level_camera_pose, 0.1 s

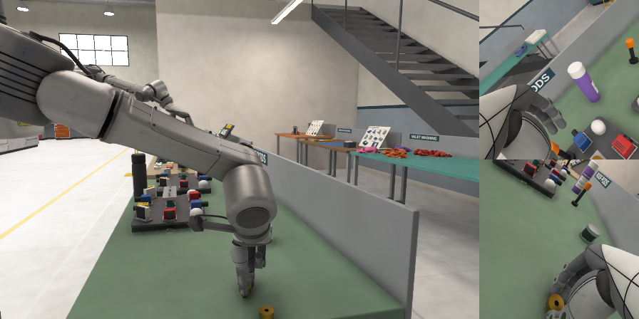R 8 333 559, 0 100 -1, 10 1 100, 17, tips 16 32 134, 26 66 135, 6 65 135, -11 45 63. L -270 90 1388, 0 100 0, -100 -1 5, 45, tips 14 -20 134, 26 -81 136, 7 -82 136, -11 -43 71. Base. Camera 349, 0 15 99, 100 1 0
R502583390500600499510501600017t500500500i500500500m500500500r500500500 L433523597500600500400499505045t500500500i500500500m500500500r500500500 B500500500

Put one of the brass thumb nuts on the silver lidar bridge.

R502582390500600499510501600002t501516495i498491497m499493497r500501498 Lt499501501i500499500m500500499r500499499
